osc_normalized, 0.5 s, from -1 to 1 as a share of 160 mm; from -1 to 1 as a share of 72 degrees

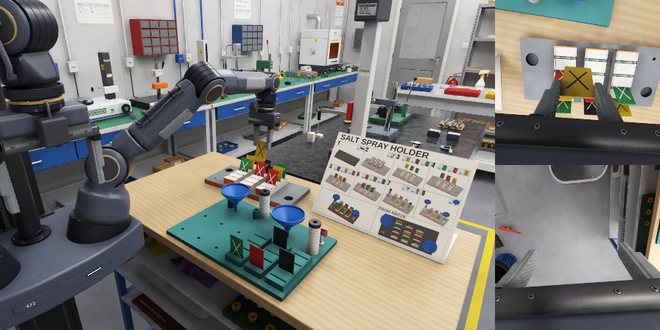R 376 -29 381, 0 0 -100, 0 100 0, 110. L 179 724 210, 1 -10 -99, -100 -7 0, 44. Base. Camera 869 -176 601, -60 70 -39, 76 65 0

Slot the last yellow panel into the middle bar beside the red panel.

[-0.002, 0.000, 0.001, 0.000, 0.000, 0.000, -1.00, -0.284, 0.217, -0.455, -0.049, -0.004, 0.008, 0.38, 0.000, 0.000, 0.000]
